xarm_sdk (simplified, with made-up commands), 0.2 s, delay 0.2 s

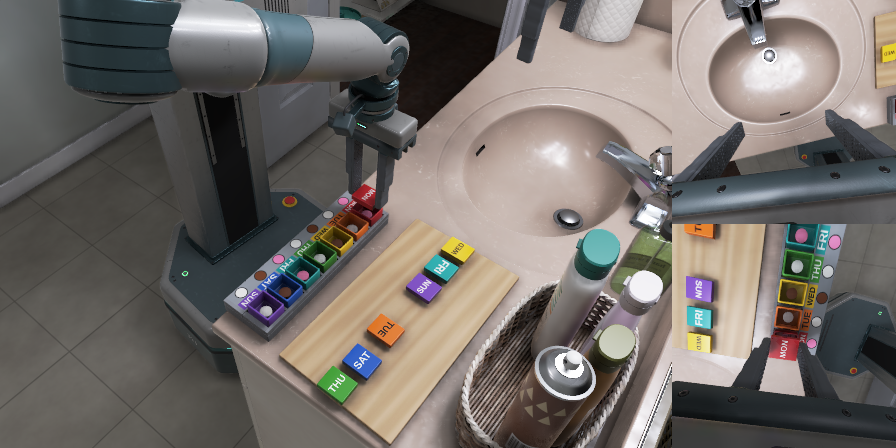R 476 -76 82, 1 0 -100, -99 -11 -1, 43. L 550 283 244, 0 0 -100, 0 -100 0, 128. Camera 899 -579 726, -47 48 -74, 71 70 0
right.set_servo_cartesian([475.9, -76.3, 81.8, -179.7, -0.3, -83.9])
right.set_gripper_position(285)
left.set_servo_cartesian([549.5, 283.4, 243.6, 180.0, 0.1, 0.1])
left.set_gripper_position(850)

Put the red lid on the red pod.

right.set_servo_cartesian([474.2, -76.3, 72.2, -179.9, 0.0, -84.0])
right.set_gripper_position(247)
left.set_servo_cartesian([549.7, 283.0, 243.2, 180.1, 0.1, 0.1])
